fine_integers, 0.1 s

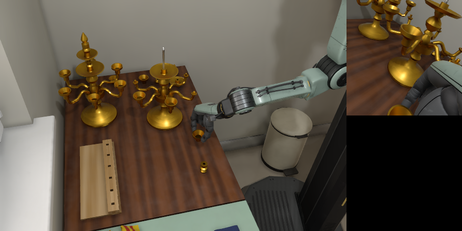R 499 51 99, 18 11 -98, 55 -83 1, 25, tips 19 24 149, 20 84 150, 8 52 79, -13 49 71. Base. Camera 553 948 1009, 4 -74 -68, -100 -5 0
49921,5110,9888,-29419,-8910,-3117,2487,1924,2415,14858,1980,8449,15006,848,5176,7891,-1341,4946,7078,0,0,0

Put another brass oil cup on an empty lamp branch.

50771,2186,13593,-29236,-9491,-3085,993,2006,3159,14761,2072,7711,14886,847,5222,7731,-1341,5035,6823,-5,0,0
